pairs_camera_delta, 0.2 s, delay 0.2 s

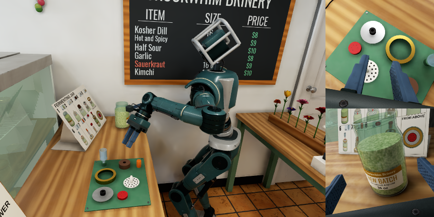R -190 12 1477, -89 26 -38, -45 -34 83, 110. L -151 147 903, -47 87 -11, -55 -19 81, 34. Base. Camera 1454, 5 -93 -36

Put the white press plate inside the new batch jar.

R: position x=+0 y=+1 z=+0 | L: position x=+19 y=+31 z=-4 rotation rx=+4.9 ry=-8.8 rz=-1.4 | base forward=+0 left=+0 turn_left=+0.0
